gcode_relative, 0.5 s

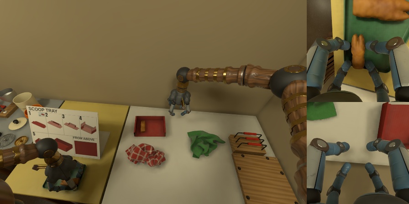R 751 -106 138, 0 0 -100, 65 76 0, 63, tips 0 -41 179, 41 0 179, 0 42 179, -40 0 178. L 308 460 28, -17 -3 -98, 60 79 -13, 58, tips 0 39 179, 38 0 179, 0 -39 179, -38 0 179. Base. Camera 117 9 863, 69 5 -72, 8 -100 0

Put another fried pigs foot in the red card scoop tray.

T1 G91 G1 X0.0 Y0.0 Z0.0 A0.0 B0.0 C0.0 S62.8
T2 G91 G1 X0.3 Y-0.5 Z-0.2 A0.0 B0.0 C0.0 S49.4
T2 M100 (thumb) 0.0 -5.6 -0.3
T2 M100 (index) -6.2 0.0 -0.7
T2 M100 (middle) 0.1 6.5 -0.6
T2 M100 (ring) 6.5 -0.4 -0.6
